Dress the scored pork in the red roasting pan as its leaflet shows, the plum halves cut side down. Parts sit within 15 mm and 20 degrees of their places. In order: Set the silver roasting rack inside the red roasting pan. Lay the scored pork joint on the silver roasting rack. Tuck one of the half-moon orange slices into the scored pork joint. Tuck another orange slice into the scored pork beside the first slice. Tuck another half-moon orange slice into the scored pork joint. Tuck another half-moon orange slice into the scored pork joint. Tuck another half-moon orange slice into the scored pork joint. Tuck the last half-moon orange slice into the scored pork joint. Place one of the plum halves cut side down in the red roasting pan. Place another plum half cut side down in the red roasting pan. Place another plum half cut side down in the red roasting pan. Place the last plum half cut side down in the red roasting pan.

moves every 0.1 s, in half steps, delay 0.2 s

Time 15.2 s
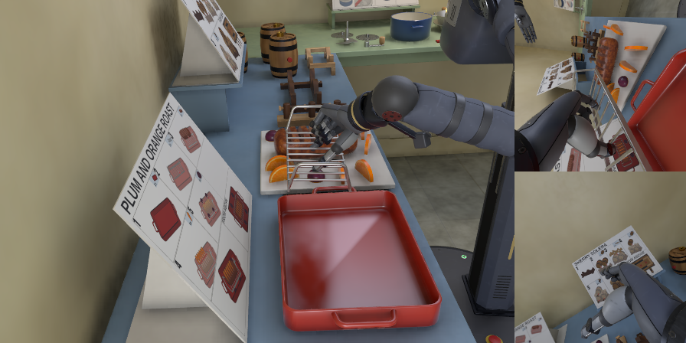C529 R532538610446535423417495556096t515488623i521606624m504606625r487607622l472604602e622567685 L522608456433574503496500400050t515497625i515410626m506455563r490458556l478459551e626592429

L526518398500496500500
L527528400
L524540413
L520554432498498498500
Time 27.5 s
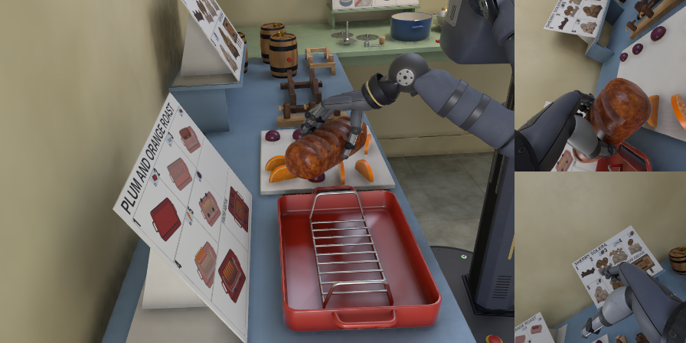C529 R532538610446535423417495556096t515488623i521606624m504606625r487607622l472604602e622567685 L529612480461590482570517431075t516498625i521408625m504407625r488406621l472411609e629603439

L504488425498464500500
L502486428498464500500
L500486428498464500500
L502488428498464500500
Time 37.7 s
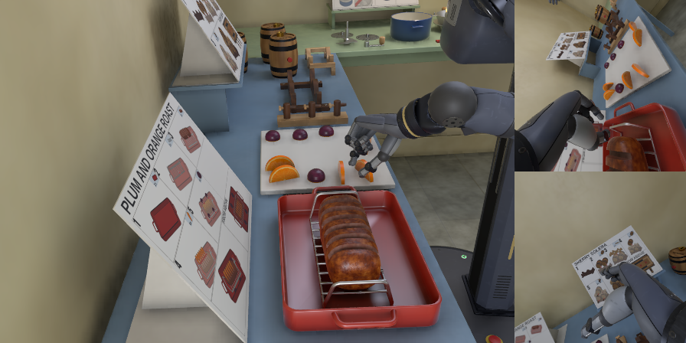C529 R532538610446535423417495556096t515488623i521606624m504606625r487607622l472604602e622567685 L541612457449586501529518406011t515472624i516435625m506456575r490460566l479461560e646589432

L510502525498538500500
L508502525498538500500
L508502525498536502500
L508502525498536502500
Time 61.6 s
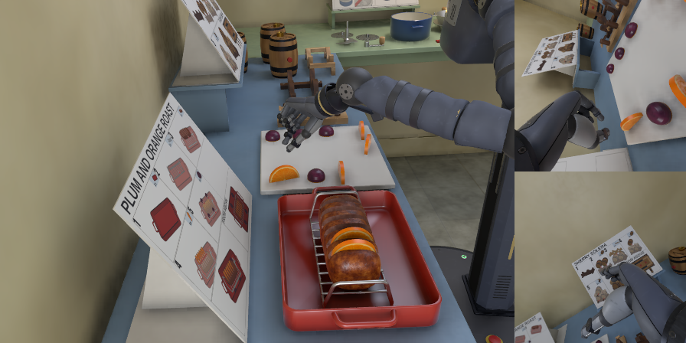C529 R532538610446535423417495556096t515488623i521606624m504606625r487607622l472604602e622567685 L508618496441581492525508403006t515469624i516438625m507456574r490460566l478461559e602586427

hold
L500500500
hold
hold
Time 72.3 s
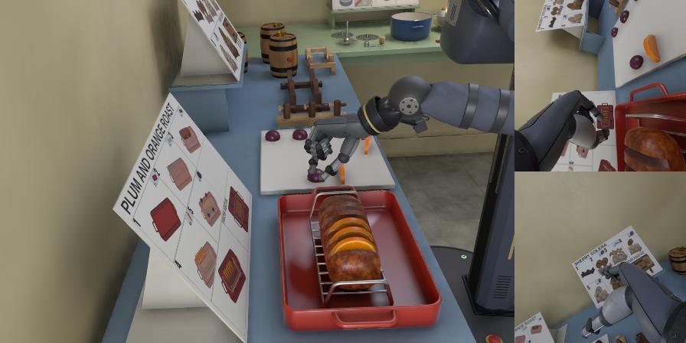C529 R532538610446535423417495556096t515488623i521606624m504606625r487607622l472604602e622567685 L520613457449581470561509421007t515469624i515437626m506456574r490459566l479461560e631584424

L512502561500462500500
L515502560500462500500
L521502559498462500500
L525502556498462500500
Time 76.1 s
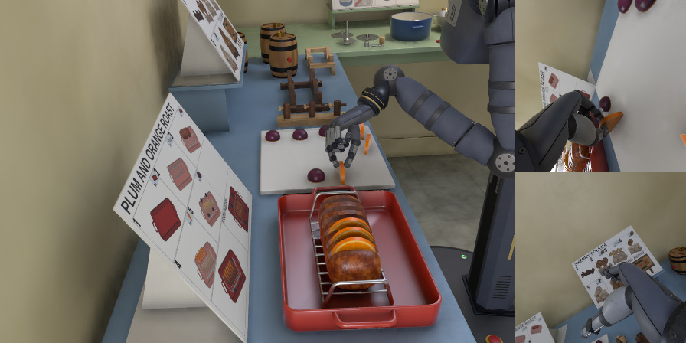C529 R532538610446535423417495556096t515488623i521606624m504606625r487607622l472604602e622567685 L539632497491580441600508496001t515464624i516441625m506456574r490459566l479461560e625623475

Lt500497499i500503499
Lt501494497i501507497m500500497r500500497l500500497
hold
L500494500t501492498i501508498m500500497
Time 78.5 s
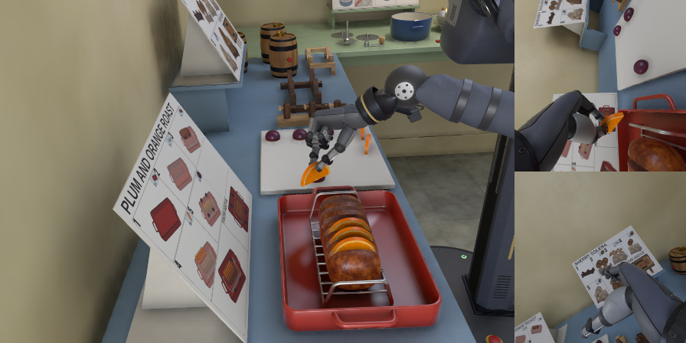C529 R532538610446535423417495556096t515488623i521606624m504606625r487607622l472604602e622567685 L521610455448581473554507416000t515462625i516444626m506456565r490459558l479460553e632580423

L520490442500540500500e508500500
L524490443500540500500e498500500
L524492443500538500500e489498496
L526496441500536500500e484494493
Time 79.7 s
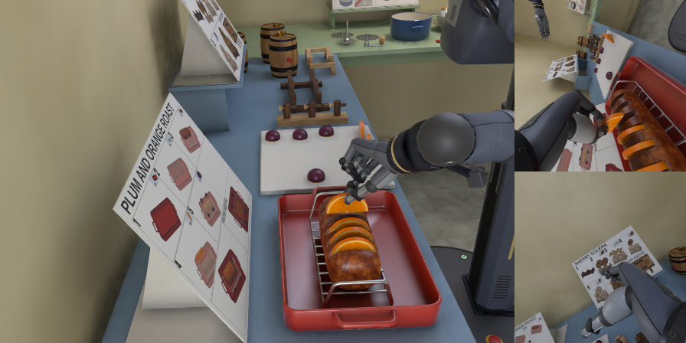C529 R532538610446535423417495556096t515488623i521606624m504606625r487607622l472604602e622567685 L531610427441581507500509400000t515462625i516444626m506456565r490459558l479460553e630579422

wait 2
L500502502
L502506500
L502510500
L502512500
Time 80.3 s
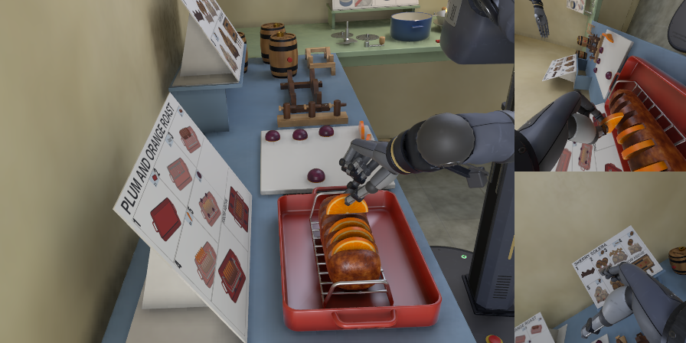C529 R532538610446535423417495556096t515488623i521606624m504606625r487607622l472604602e622567685 L531611428441581507500508400000t515462625i516444626m506456565r490459558l479460553e630579422

L500512500502498500500
L500512500
L500510500
L500510500
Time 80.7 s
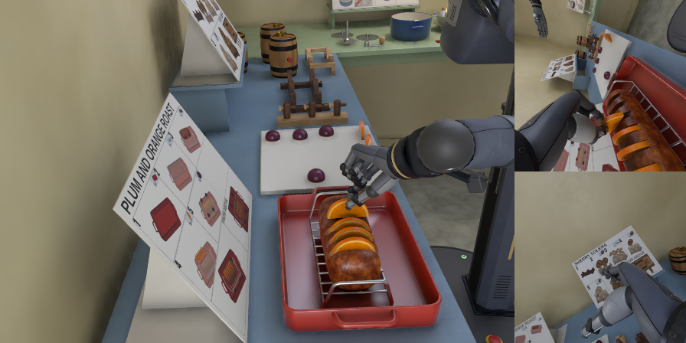C529 R532538610446535423417495556096t515488623i521606624m504606625r487607622l472604602e622567685 L532613427441581507500509400000t515462625i516444626m506456565r490459558l479460553e631580422

L500512500
L500512500
L500512500
L502512500
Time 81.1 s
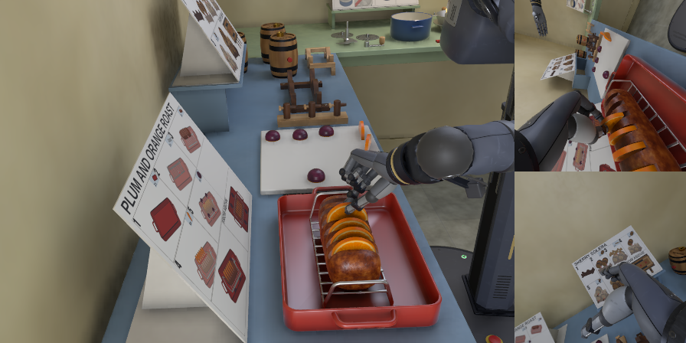C529 R532538610446535423417495556096t515488623i521606624m504606625r487607622l472604602e622567685 L531616427442581507501509400000t515462625i516444626m506456565r490459558l479460553e630581422

L502510500e502498500
L500506500e502494498
hold
hold
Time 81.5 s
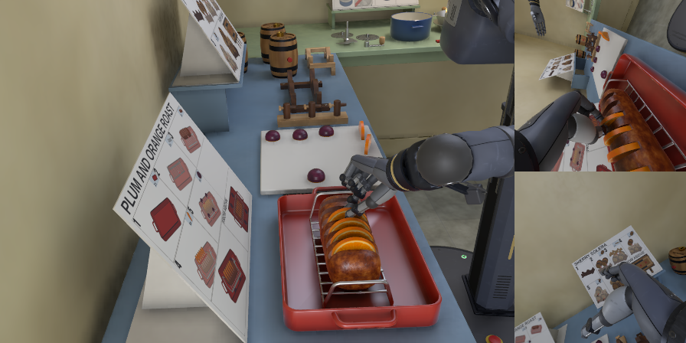C529 R532538610446535423417495556096t515488623i521606624m504606625r487607622l472604602e622567685 L532618427442581507501509400000t515462625i516444626m506456565r490459558l479460553e631581423

L500500500t501493498i501506498m500500499r500499499l500499500
Lt500497499i500503499
Lt500501500i500499500m500500501r500501500l500501500
L500500502t500502500i500498500m500500501r500501501l500501500
Lt500503500i500497500
Lt500504500i499496500
Lt500505500i499496500m500500502r500500502l501500502
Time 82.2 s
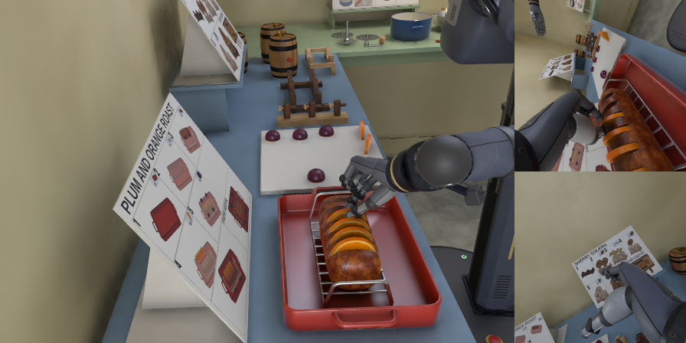C529 R532538610446535423417495556096t515488623i521606624m504606625r487607622l472604602e622567685 L531618427442581507501509400000t515463625i516442626m506456565r490459558l478460553e631581423

Lt501505500m500501505r500502503l501502503
Li500499500m500500504r500501506l501501505
Lm500499504
Lt501502500m500500502
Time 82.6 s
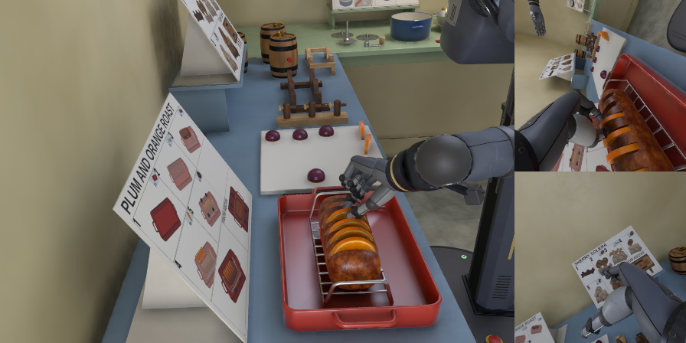C529 R532538610446535423417495556096t515488623i521606624m504606625r487607622l472604602e622567685 L531618428441581507501509400006t515468624i515438626m507456569r490460560l479461555e631581423

Lm500500502r500500502l500500502
Lm500500502r500500502
L500500502
Lm500500502
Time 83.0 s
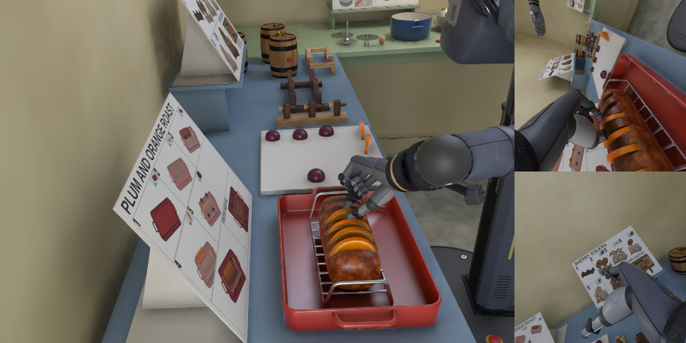C529 R532538610446535423417495556096t515488623i521606624m504606625r487607622l472604602e622567685 L531618428442581507501509400007t515469624i515438626m507456572r490460565l479461558e631581423

L500492502t501500500
L500478502
L505470521500504502500t500499500
L511470549500508502500
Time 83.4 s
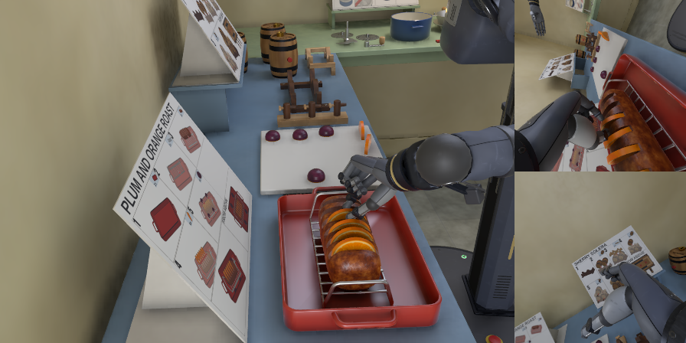C529 R532538610446535423417495556096t515488623i521606624m504606625r487607622l472604602e622567685 L532618428442581507501509400008t515470624i515438626m507456574r490460566l479461559e631581423

L518478572500516500500t499499500
L521488585500528500500e503494497
L522496587500536500500e494490493
L521500584500538500500t500499500e484492493
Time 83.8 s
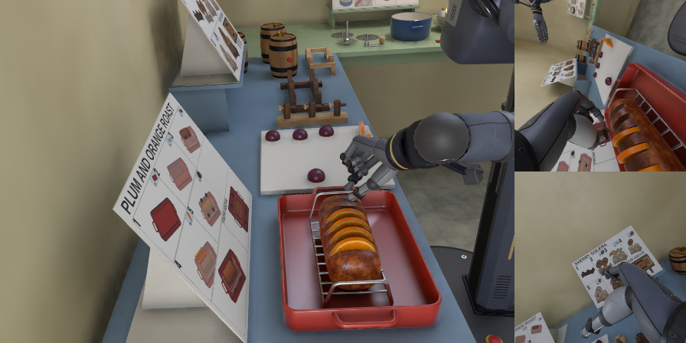C529 R532538610446535423417495556096t515488623i521606624m504606625r487607622l472604602e622567685 L534612440442580512492509401007t515469624i515438626m507456574r490460566l479461559e633580423

L520500582500538500500e480492494
L520502582500538500500e474490492
L520502582500538500500e469486489
L518502582502538500500e462484488
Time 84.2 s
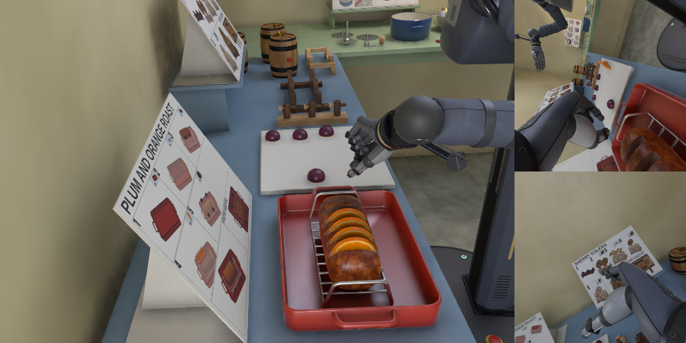C529 R532538610446535423417495556096t515488623i521606624m504606625r487607622l472604602e622567685 L539612458447581527465508407006t515468624i515438626m507456574r490460566l479461559e629578421

L518502580502538500500e457480489
L518502580500538500500e448476489
L518502582500538500500e440472489
L519502584500538500500e433472492
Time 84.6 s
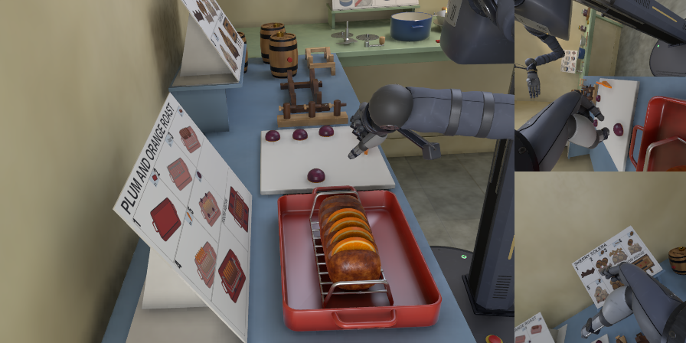C529 R532538610446535423417495556096t515488623i521606624m504606625r487607622l472604602e622567685 L543612477457581541440509420006t515468624i515438626m507456574r490460566l479461559e620574419

L518502580502538500500
L517502578502536502500
L518502580500536502500
L518502582500538500500
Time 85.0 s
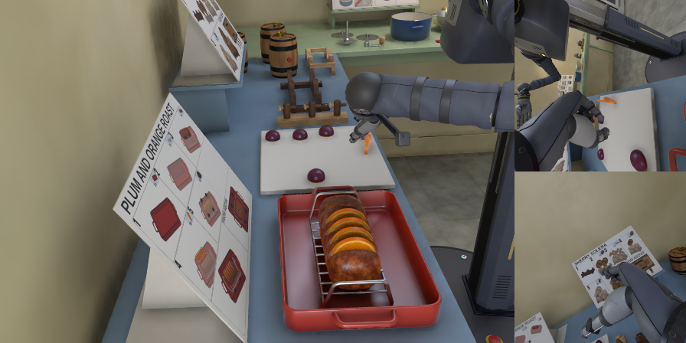C529 R532538610446535423417495556096t515488623i521606624m504606625r487607622l472604602e622566685 L547613492469581550422508438006t515468624i515438626m507456574r490460566l479461559e609570418

L516502582500538500500
L517502584500538500500
L517502584500538500500
L517504584500538500500
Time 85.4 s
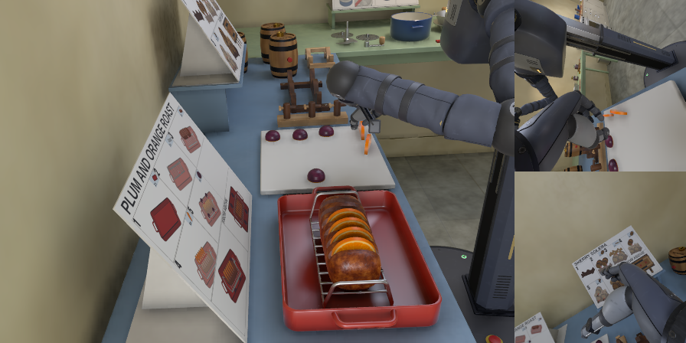C529 R532538610446535423417495556096t515488623i521606624m504606625r487607622l472604602e622566685 L552614512485581557407508465006t515468624i515438626m507456574r490460566l479461559e591587431

L517504584500536500500
L519506586500536500500
L520510588500532500500
L520514588500526500500e444510572
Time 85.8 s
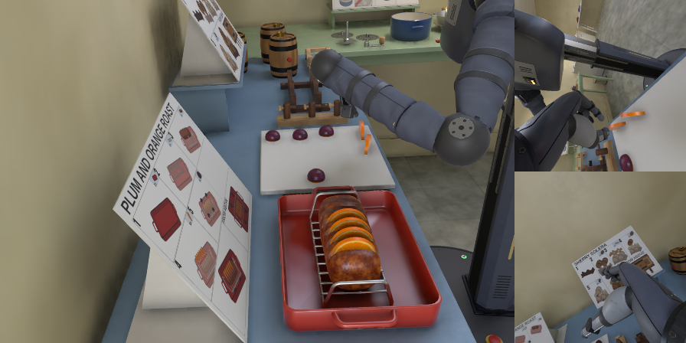C529 R532538610446535423417495556096t515488623i521606624m504606625r487607622l472604602e622566685 L557615531502581559401508492006t515468624i515438626m507456574r490460566l479461559e577597449

L515518568500516500500e459500548
L508522537
L505518513
L502510502502500500500
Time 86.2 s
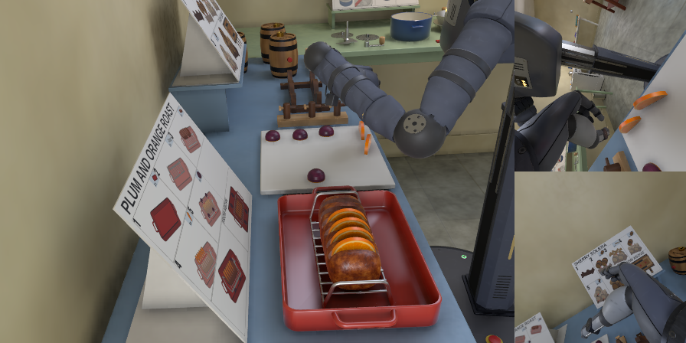C529 R532538611446535423417495556096t515488623i521606624m504606625r487607622l472604602e622567685 L560618546511581557401508508006t515468624i515438626m507456574r490460566l479461559e569599460

L500502500
hold
hold
hold
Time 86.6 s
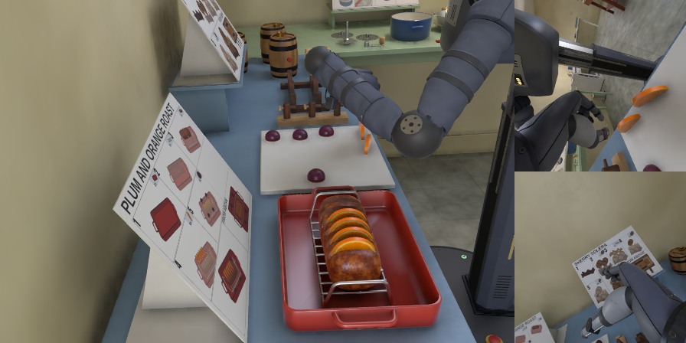C529 R532538610446535423417495556096t515488623i521606624m504606625r487607622l472604602e622567685 L561620548512581558401508509006t515468624i515438626m507456574r490460566l479461559e569600461

hold
L501514504t500504500i500497500
L502532510500498500500
L502546510
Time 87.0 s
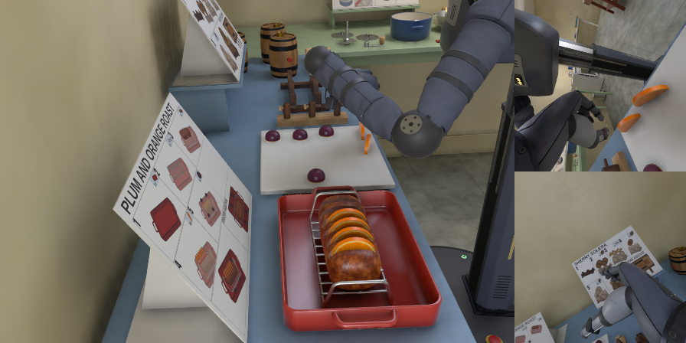C529 R532538610446535423417495556096t515488623i521606624m504606625r487607622l472604602e622567685 L561620548512581558401508509006t515468624i515438626m507456574r490460566l479461559e569600461

L501550506
L501540504
L500528500
L500514500
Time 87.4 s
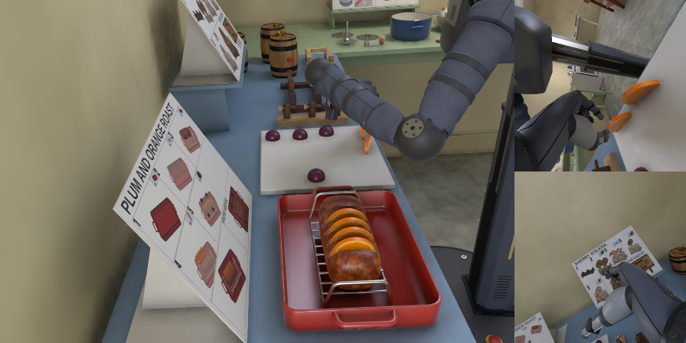C529 R532538610446535423417495556096t515488623i521606624m504606625r487607622l472604602e622567685 L561629550511581558401508508011t515472624i516435626m507456574r490460566l479461559e571602462

L500506500
hold
hold
hold
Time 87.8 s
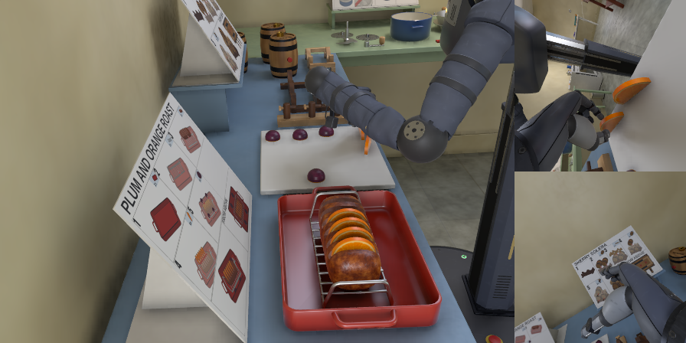C529 R532538610446535423417495556096t515488623i521606624m504606625r487607622l472604602e622567685 L561633550511581558401508508011t515472624i515435626m507456574r490460566l479461559e572603463

Lt500495500i500506500
hold
Li500507500
Lt500496500i501507500
Lt500496500i501506500
Lt500496500i501507499
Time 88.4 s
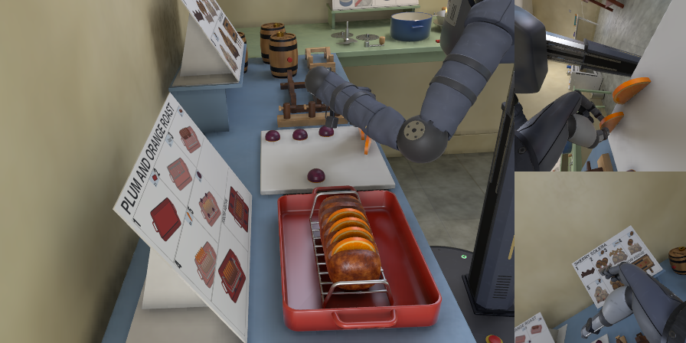C529 R532538610446535423417495556096t515488623i521606624m504606625r487607622l472604602e622567685 L561633550511581558401508508003t515467624i516441626m507456574r490460566l479461559e572603463

Lt500499500i500503499
Lt500496499i501507498r500500499
Lt501493497i502508497m500500497r500500497l501499498
hold
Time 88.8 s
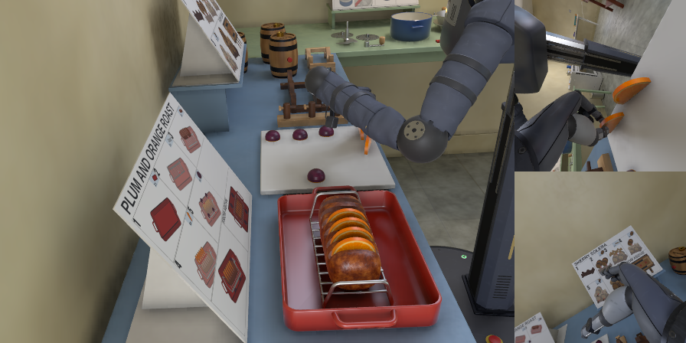C529 R532538610446535423417495556096t515488623i521606624m504606625r487607622l472604602e622567685 L561633550511581558401508508000t515465625i516445626m507456574r490460566l479461559e572603463

L500494500t501491497i501509497m500500497r500500497l501500497
L500482500t501492498i501508498m500500497r500500497l500500498
L500464498m500500497r500500497l500500498
L499444494m500500497r500500497l500500498
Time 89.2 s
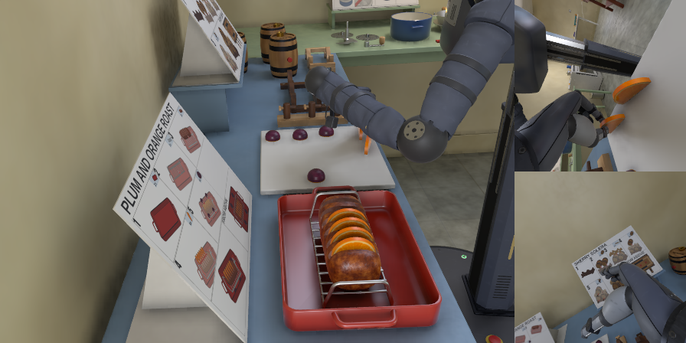C529 R532538610446535423417495556096t515488623i521606624m504606625r487607622l472604602e622567685 L561632550511581558401508508000t515465624i517447626m507456571r490460563l479461557e572603463

L494434475500496500500
L486434446500490500500m500500497r500499498l500499498
L483444424500482500500
L483460416500472498500
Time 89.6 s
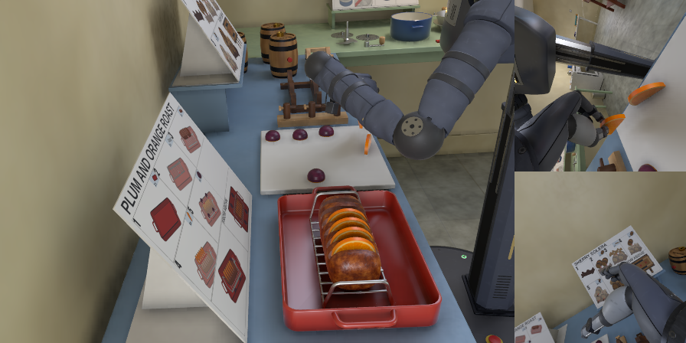C529 R532538611446535423417495556096t515488623i521606624m504606625r487607622l472604602e622567685 L560622548510581558401508507000t515465624i517447626m507456568r490460560l479461554e570600461

L484474418500466498500m500500498r499499499l500499499
L482482420500464500500
L483488422500464500500
L483492422500464500500r500499499
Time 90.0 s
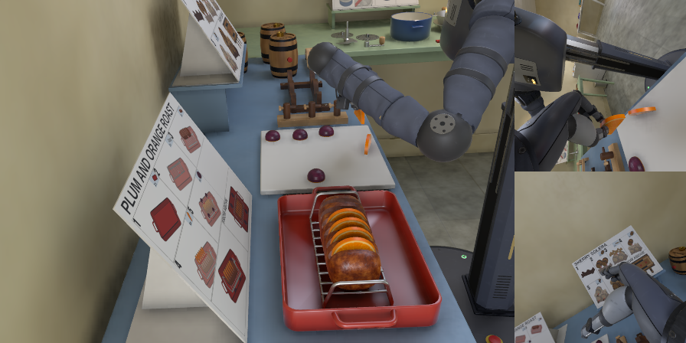C529 R532538610446535423417495556096t515488623i521606624m504606625r487607622l472604602e622567685 L556612531499581559401508488000t515465624i517447626m507456565r490459559l479460553e577593444

L485494421500462500500
L482494420500462500500e568418429
L482494420502464500500
L483494422502464500500e555378445
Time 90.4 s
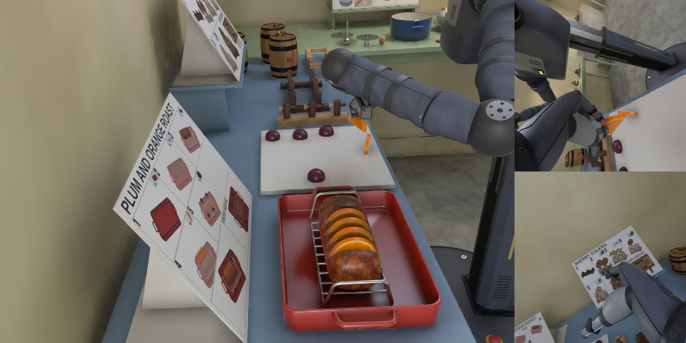C529 R532538610446535423417495556096t515488623i521606624m504606625r487607622l472604602e622567685 L551610512481581556410508458000t515465624i517447626m507456564r490458557l478459552e595576423

L486496429500466500500e533332456
L487496439500472500500e502302479
L486496446498474500500e490328502
L483496440498470500500e505382511
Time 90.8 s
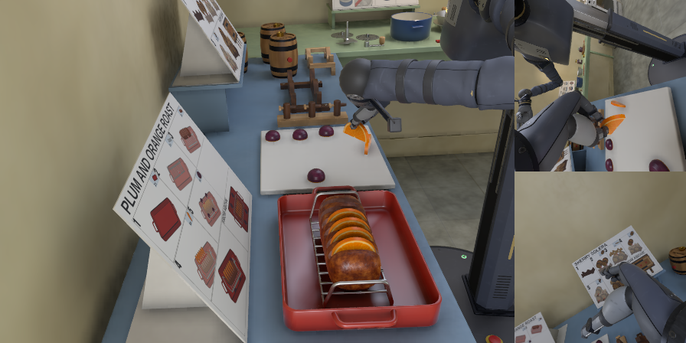C529 R532538610446535423417495556096t515488623i521606624m504606625r487607622l472604602e622567685 L548609495468580550423509436000t515465624i517447626m507456564r490458557l478459552e602543415

L482494428500466500500t502492498e528428506
L482494420500464500500e536452504
L482494420500464502500e541468501
L483496422500462500500e552494495
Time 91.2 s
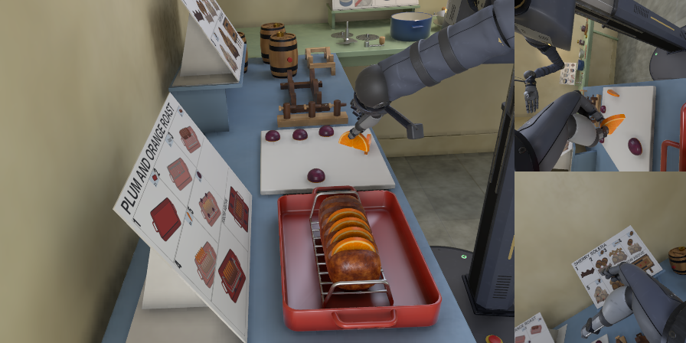C529 R532538611446535423417495556096t515488623i521606624m504606625r487607622l472604602e622566685 L544608484459581542437508423000t515465624i517447626m507456564r490458557l478459552e604526416

L481496424500462500500e554510492
L483496426500464500500e550510495
L483496424500464500500e544514496
L481498422500464498500e542514497
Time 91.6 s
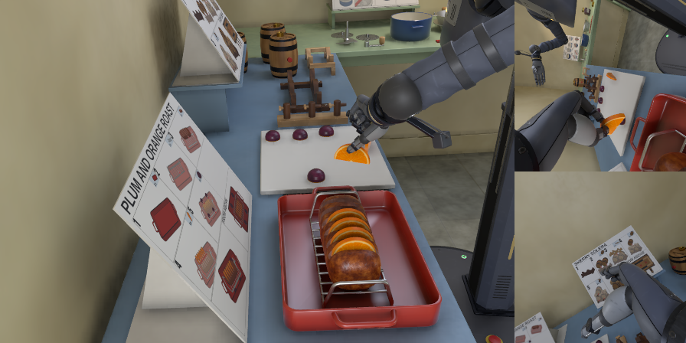C529 R532538610446535423417495556096t515488623i521606624m504606625r487607622l472604602e623566685 L539607466448580529461508408000t516465624i517447626m507456564r490458557l478459552e614524415

L480498420498464500500e536514498
L480502418498468500500e530520497
L478506419500474500500e520528496
L482514438500484500500e507534494
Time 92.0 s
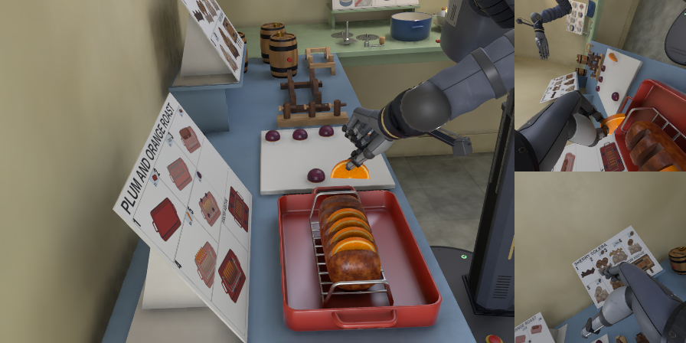C529 R532538610446535423417495556096t515488623i521606624m504606625r487607622l472604602e622566685 L535606448443581514487508401000t516465624i517447626m507456564r490458557l478459552e623527415

L490522465e501530496
L497520488e495522497
L500510498e498512498
Le502506500
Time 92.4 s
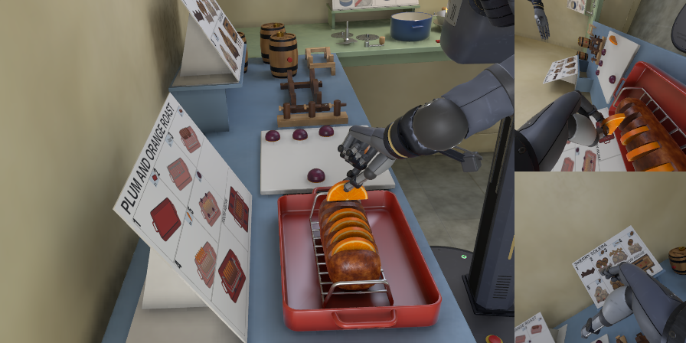C529 R532538610446535423417495556096t515488623i521606624m504606625r487607622l472604602e622566685 L532609435441580507500509400000t516465624i517447626m507456564r490458557l478459552e625533414

hold
hold
hold
hold
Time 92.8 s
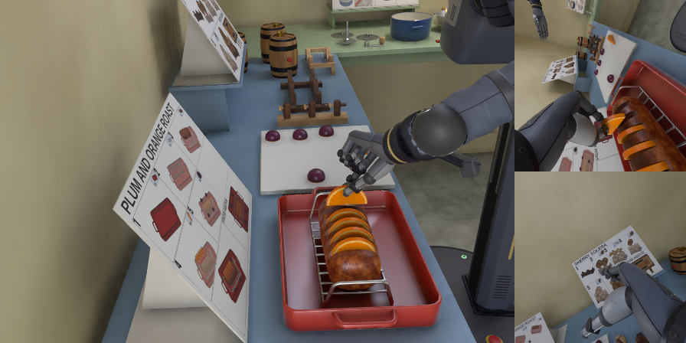C529 R532538610446535423417495556096t515488623i521606624m504606625r487607622l472604602e622567685 L531610435441580507500508400000t516465624i517447626m507456564r490458557l478459552e625535414

L498504500502500500500
L498506502504500499500
L497508505504500499500
L497510503504500499500t503492498
L498512500504502499500e491514498
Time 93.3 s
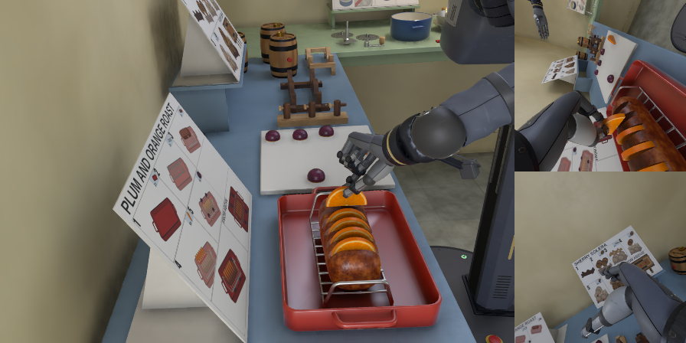C529 R532538610446535423417495556096t515488623i521606624m504606625r487607622l472604602e622567685 L531611435441581508500510400000t516465624i517447626m507456564r490458557l478459552e625535413

L498510500504502499500e498516498
L498510502e496510499
L500512500e496508499
L502512500e496508499
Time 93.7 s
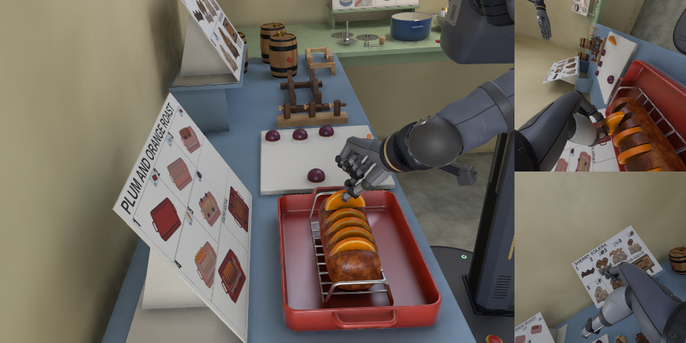C529 R532538610446535423417495556096t515488623i521606624m504606625r487607622l472604602e622566685 L531613435442581511499513401000t517465624i517447626m507456564r490458557l478459552e623538413

L502512500e496508499
L500512500e500506500
L500510500e496508499
L500510502e500506500
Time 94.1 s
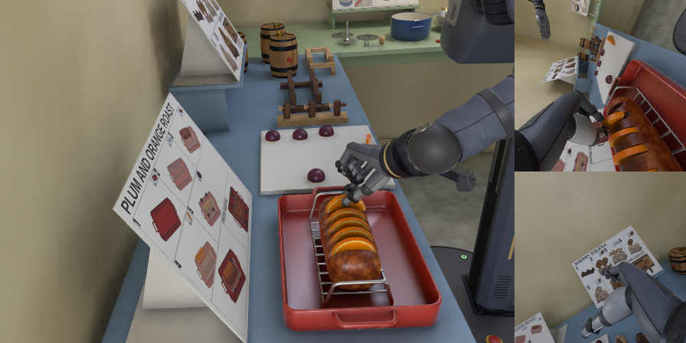C529 R532538610446535423417495556096t515488623i521606624m504606625r487607622l472604602e622566685 L531616435442581511499513401000t517465624i517447626m507456564r490458557l478459552e622540413

L500510502e496508499
L500510502
hold
hold
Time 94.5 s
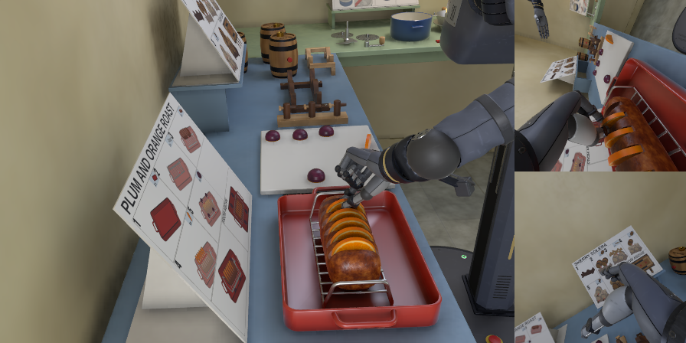C529 R532538610446535423417495556096t515488623i521606624m504606625r487607622l472604602e622566685 L531618435442581511499513401000t516465624i517447626m507456564r490458557l478459552e622541413

hold
Lt501496499i500504499
L500502498t500499500i500501500
L500502498502500500500t500502500i500499500
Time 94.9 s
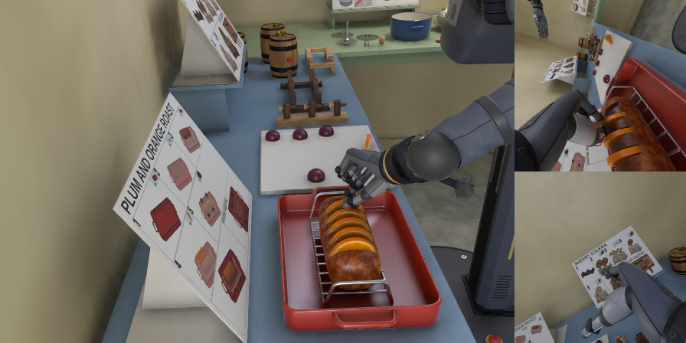C529 R532538610446535423417495556096t515488623i521606624m504606625r487607622l472604602e622566685 L531618436442581511499513401000t516465624i517447626m507456564r490458557l478459552e622541413

Lt500503500i500498500
Lt501505500i500496500
Lt501506500i499487501m500500502r500501502l500501501
Lt501507500i498484500m500501506r500501504l501502503
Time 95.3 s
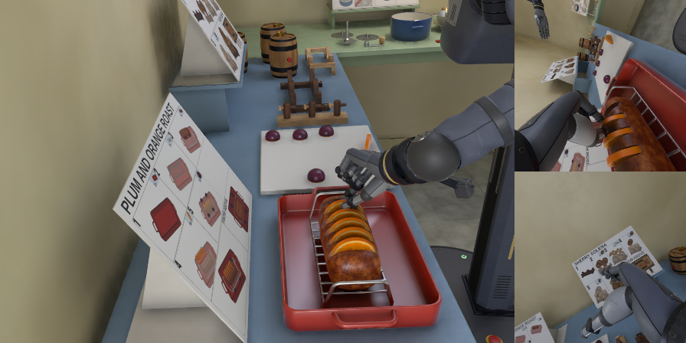C529 R532538610446535423417495556096t515488623i521606624m504606625r487607622l472604602e622566685 L531619436442581512499513401000t515466624i517446626m507456564r490458557l478459552e622541413

Lt501507500i498488499m500501507
Li499499497m500500506l501502503
Lt502505501m500500505r500500502l500501503
Li500504500m500500502r500500502l500500502e506508499
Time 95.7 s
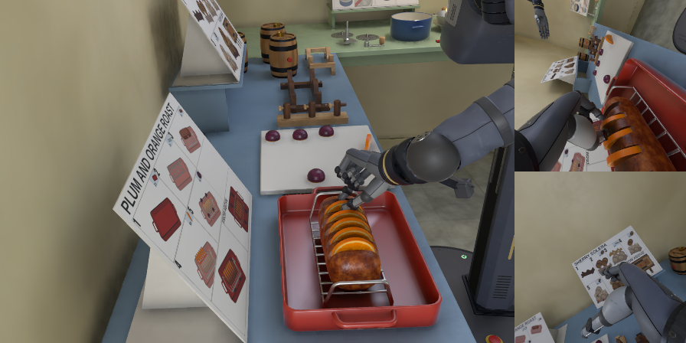C529 R532538610446535423417495556096t515488623i521606624m504606625r487607622l472604602e622566685 L531619435442581512499513401010t514471624i515434626m507457570r490459561l479461555e622541413

Lm499500502r500500502l500500502
Lr500500502
L501502496r500500502l500500502
L499496496t502503501r500500502e508508498
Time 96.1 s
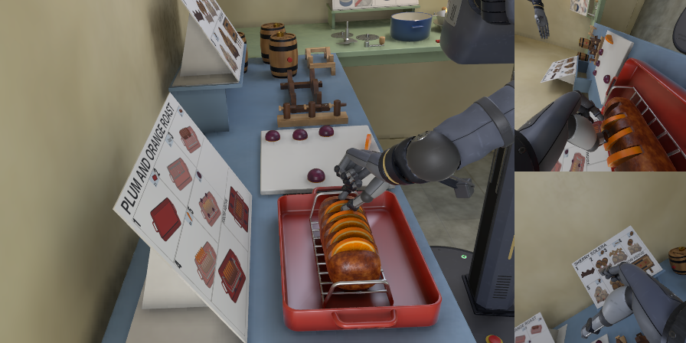C529 R532538611446535423417495556096t515488623i521606624m504606625r487607622l472604602e622566685 L531618436442581511499513401010t514472624i515438626m507457573r490459563l479461558e622542413

L500484498e516510498
L505472511500502500500t502503501e522510499
L512468536498510498500t500499500e522504499
L518472555495518497500t499495500e512498499
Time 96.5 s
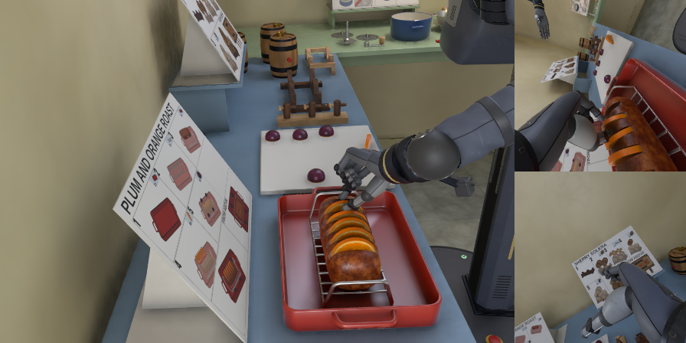C529 R532538610446535423417495556096t515488623i521606624m504606625r487607622l472604602e622567685 L531616435442581511499513401012t516474625i515438626m506457574r490459565l478461559e625544413

L518480562493526495500t499493500e496496499
L517490560490534494500
L515494556490536494500
L516496554490536494500
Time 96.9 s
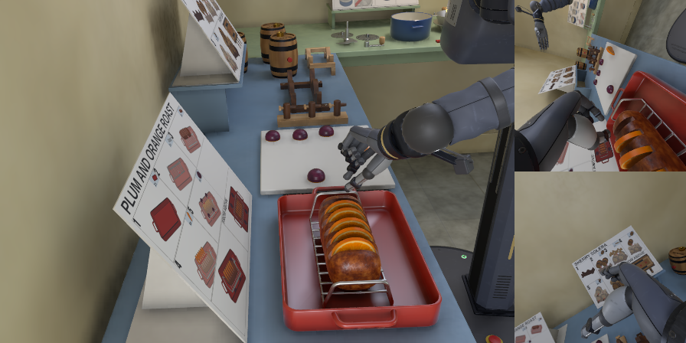C529 R532538610446535423417495556096t515488623i521606624m504606625r487607622l472604602e622566685 L534612445445582515487510401008t516471625i515438626m506457574r490459565l478461559e627543413

L516496554490536494500
L517496556490536494500
L517496556490536494500
L517496556490536494500
